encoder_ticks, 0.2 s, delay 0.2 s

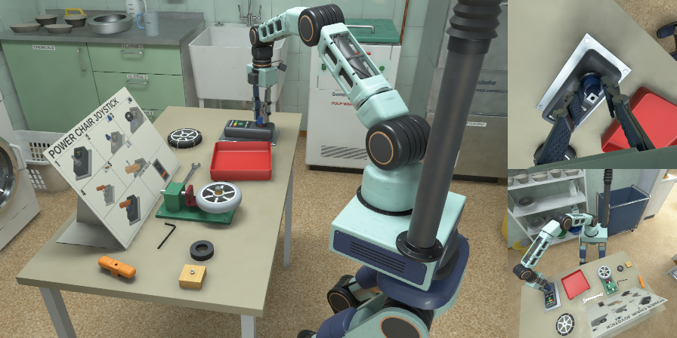R joints 26 53 -4 59 5 68 -108, 600 -303 89, 1 1 -100, -98 21 -1, 32. Torso joints 323. Base. Camera -188 846 712, 50 -69 -52, -82 -58 -2
2346,2652,1997,2718,2104,2824,816,32,323,0,0,2048

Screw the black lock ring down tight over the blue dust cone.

2346,2647,1997,2717,2103,2828,816,41,323,0,0,2048
